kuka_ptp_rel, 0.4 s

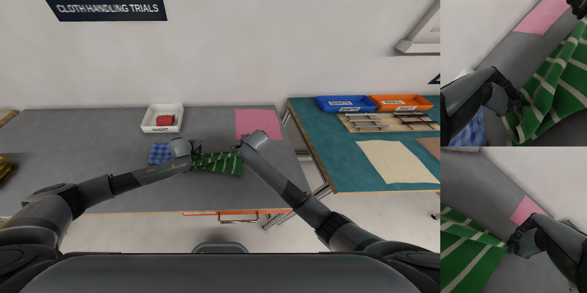R joints 17 24 -37 100 4 -70 46, 579 -125 848, -1 -1 -100, 100 0 -1, 0, tips 17 40 124, 24 54 126, 6 54 125, -13 48 120. L joints 32 47 -65 100 16 -52 63, 572 119 818, 1 0 -100, -98 20 -1, 1, tips 16 -35 123, 24 -50 124, 6 -55 124, -13 -48 121. Torso joints 712. Base. Head 0 52. Camera 124 0 1460, 62 0 -79, 0 -100 0

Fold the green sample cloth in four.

R: PTP_REL {A1 0.20, A2 0.13, A3 0.32, A4 0.87, A5 0.33, A6 -0.94, A7 -0.23}
L: PTP_REL {A1 0.18, A2 0.47, A3 0.61, A4 1.59, A5 -0.03, A6 -2.03, A7 0.59}
L: GRIP(0.0)
L: SET_thumb({thumb_x 0.1, thumb_y -4.4, thumb_z -2.0})
L: SET_index({index_x 0.0, index_y 3.3, index_z -1.2})
L: SET_middle({middle_x 0.0, middle_y 2.9, middle_z 0.0})
